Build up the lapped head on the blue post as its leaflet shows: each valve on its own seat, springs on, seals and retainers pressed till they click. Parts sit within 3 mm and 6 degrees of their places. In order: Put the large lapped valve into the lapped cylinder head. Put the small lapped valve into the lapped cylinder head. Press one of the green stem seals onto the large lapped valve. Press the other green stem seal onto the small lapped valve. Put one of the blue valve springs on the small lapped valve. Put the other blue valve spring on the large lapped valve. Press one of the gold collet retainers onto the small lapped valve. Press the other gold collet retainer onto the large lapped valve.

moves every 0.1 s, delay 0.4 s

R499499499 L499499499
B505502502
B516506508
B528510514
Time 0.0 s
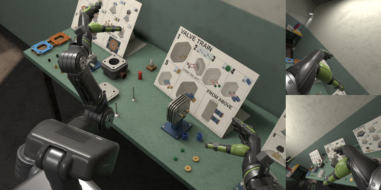C545 R555680390433523571573501569096t515488623i521606624m504606625r487607622l472604602e570744322 L473654491577511563559529424096t515512623i521394624m504394625r487393622l472396602e462731450

B536513518
B536513517
B528510513
B513505507
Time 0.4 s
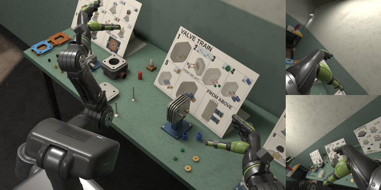C545 R555680392432522570572501569096t515488623i521606624m504606625r487607622l472604602e572744326 L472653492576510564560529425096t515512623i521394624m504394625r487393622l472396602e462731453

hold
hold
hold
hold
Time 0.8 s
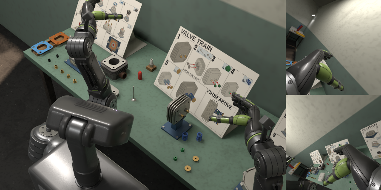C545 R561681415429523566568502573096t515488623i521606624m504606625r487607622l472604602e579744345 L472656511573512568563528427096t515512623i521394624m504394625r487393622l472396602e463731467

hold
hold
hold
hold
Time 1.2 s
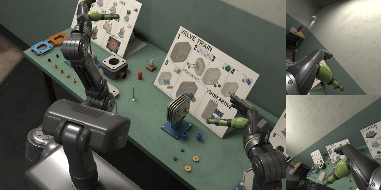C545 R559680412429523566568500573096t515488623i521606624m504606625r487607622l472604602e579744346 L470653507573510568563529428096t515512623i521394624m504394625r487393622l472396602e463731468

hold
hold
Li499500500m500505500r500501500
Li497500500m500529496r500518501l500505503
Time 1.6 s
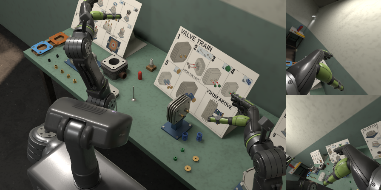C545 R559680414429523566568501573096t515488623i521606624m504606625r487607622l472604602e579744346 L471654509573511568563529428096t515512623i521394624m504394625r487393622l472396602e463731468

Li496500500m501553477r501547490l503533506
Li495500500m502552460r502562461l507560489
Lm502530456r502543450l507557460
Lm501510472r501517458l502529455
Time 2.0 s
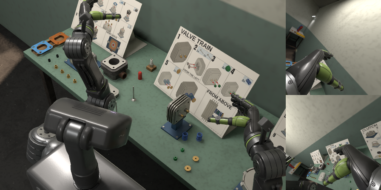C545 R560680413429523566568501573096t515488623i521606624m504606625r487607622l472604602e579744346 L471654509573511568563529428096t515512623i521394624m504397625r487394622l472396602e463731468

Lm500501489l500504471
Lm500501497r501501493l500498489
hold
hold
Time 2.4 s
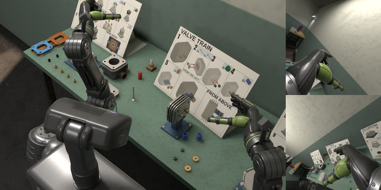C545 R559680413429523566568501573096t515488623i521606624m504606625r487607622l472604602e579744346 L471654509573511568563529428072t515512623i515395624m506455581r489459578l478462579e463731468

Ll501500499
hold
hold
hold
hold
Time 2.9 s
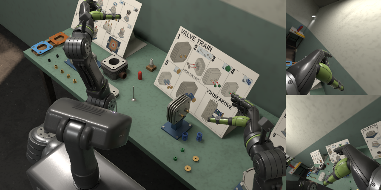C545 R559680413429523566568501573096t515488623i521606624m504606625r487607622l472604602e579744346 L471654509573511568563529428072t515512623i515395624m506456575r491460566l479461560e463731468

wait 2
L499512500499501501500t500494502i500512502
L499526501498501502500t500488501i500517498
L498539504496502504500i500515496
L497547506494504506500t500490499i500513486
L496551506492505507500t500491495i501512485
L495552505491506509500t500488488i501511489e482533487
L495553504490507510500t500488484i501510496e480530487
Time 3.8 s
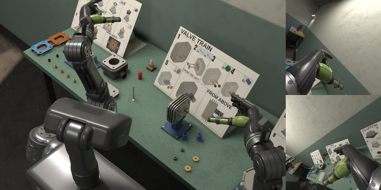C545 R559680413429523566568501573096t515488623i521606624m504606625r487607622l472604602e579744346 L471660509573513567562529427060t515506625i515406625m506456575r491460566l479461560e462736466

L494553502489507510500t500490487i501510499e481527486
L494552500489506510500t501489493i501511500
L495552499489506511500t502490498i501505500
L495552496489507511500t502489499i501504500
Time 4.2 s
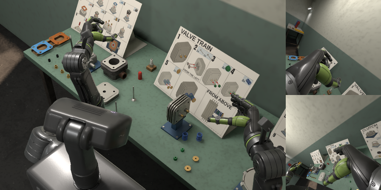C545 R559680413429523566568501573096t515488623i521606624m504606625r487607622l472604602e579744346 L470679511575525561555527421040t516494622i516422610m506456575r491460566l479461560e456751460

L495553494490506510500
L495553491490506509500t500497500i500501500e474525474
L496552489491506509500t500499498i501507497m500500498r500499499l500500499e466524473
L496551488492505508500t499500500i499500500m500500499l500500499e472522470
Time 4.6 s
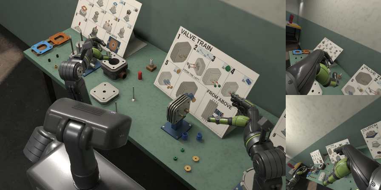C545 R559680413429523566568501573096t515488623i521606624m504606625r487607622l472604602e579744346 L468706512575547547542521412017t517478607i517435608m506457575r491460566l479461560e448763453

L497551486492505508500t500496498i500505497e472521468
L497551484492505507500t500499501i499497501m500500501r499500500l500500501e468518466
L497551482493504507500e470515462
L498549481494504506500e467511462
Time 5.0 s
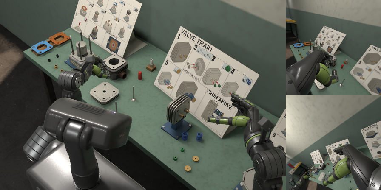C545 R560680413429523566568501573096t515488623i521606624m504606625r487607622l472604602e579744346 L466727508571562534532514406009t518471607i518437608m506457575r491460566l479461560e437773442

L499545481495503505500e471508463
L498536485496502504500e482505470
L499524489497502502500e486502480
L499512494e489500491
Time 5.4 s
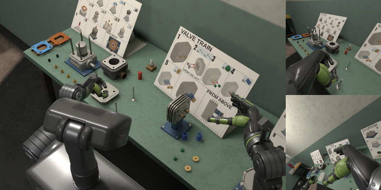C545 R559680413429523566568501573096t515488623i521606624m504606625r487607622l472604602e579744346 L464752501565574520524505403007t517469606i518438607m506457574r490459566l479461560e425782427

Le495500498
hold
hold
hold
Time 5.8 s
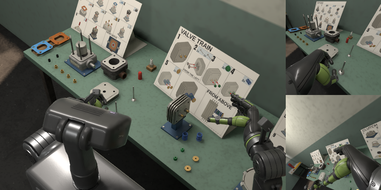C545 R559680413429523566568501573096t515488623i521606624m504606625r487607622l472604602e579744346 L463767494561578513520501402008t517469606i518437608m506457574r490459566l479461560e415784414

L500499499500500501500
L499498499
L499498500500500500500
hold
hold
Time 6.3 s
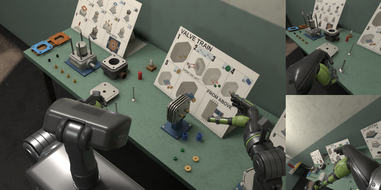C545 R559680413429523566568501573096t515488623i521606624m504606625r487607622l472604602e579744346 L463769494561578512519500402008t517469606i518437608m506457574r490459566l479461560e414784414

hold
L507506501
L515513502e500500496
L519516503e495499498
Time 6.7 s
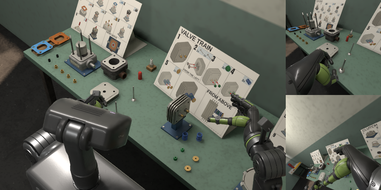C545 R559680413429523566568501573096t515488623i521606624m504606625r487607622l472604602e579744346 L463769494560579512519500402008t517469606i518437608m506457574r490459566l479461560e414784414

L518516504e498500499
L515511503
L511505502
L506501500
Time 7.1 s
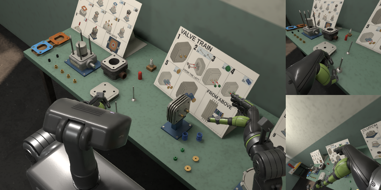C545 R559680413429523566568501573096t515488623i521606624m504606625r487607622l472604602e579744346 L467773494560579512519500402008t517469606i518437608m506457574r490459566l479461560e414784413

hold
hold
Lt500495500i501505500
hold
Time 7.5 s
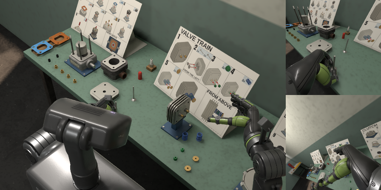C545 R559680413429523566568501573096t515488623i521606624m504606625r487607622l472604602e579744346 L473777496560579512519500402008t517469606i518437608m506457574r490459566l479461560e415784414

Li501505500
Lt500498500i500505500
Li500505500
Lt500498500i500505500
Lt500497500i501505500
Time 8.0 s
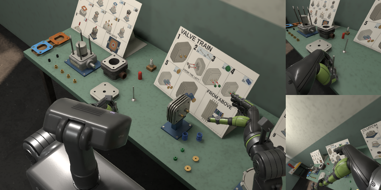C545 R559680413429523566568501573096t515488623i521606624m504606625r487607622l472604602e579744346 L474777496560579512520500402004t517467607i518439608m506457574r490459566l479461560e416784414

Lt500501499i500501499
Lt501498498i501503498m500500498r500500498l500500498
Lt501497497i501503497m500500497r500500497
Li501504498m500500497l501500497
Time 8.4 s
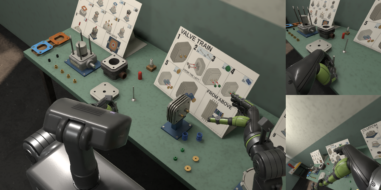C545 R559680413429523566568501573096t515488623i521606624m504606625r487607622l472604602e579744346 L474777496560579512520500402000t517464607i519445608m506457574r490459566l479461560e416784414

L500498500500500502500m500500497r500500497
L500498500500500504500t500497499m500500497r500500497l501499498
L500498500499500504500m500500497l501500498
L500499500499500504500m500500497r500500497l500500498
L500498500499500505500
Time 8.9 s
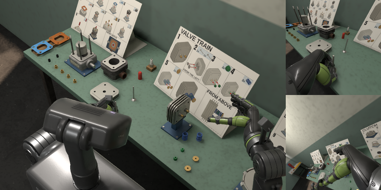C545 R559680413429523566568501573096t515488623i521606624m504606625r487607622l472604602e579744346 L474777496560579512520500402000t518464605i520447608m506457571r490460563l478461558e416784414

L501498499499500505500m500500497r500499498l500499498
L501498499499500505500
L500498500499500505500
L500498500499500505500t501496499m500499499r500499499l500499499
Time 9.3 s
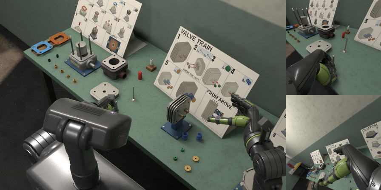C545 R559680413429523566568501573096t515488623i521606624m504606625r487607622l472604602e579744346 L474777496556582511520500402000t518464606i520447608m506457568r490460560l479460555e417784416

L500499500499500504500
L501498499499500504500
L501498499499500505500
L500498500499500505500
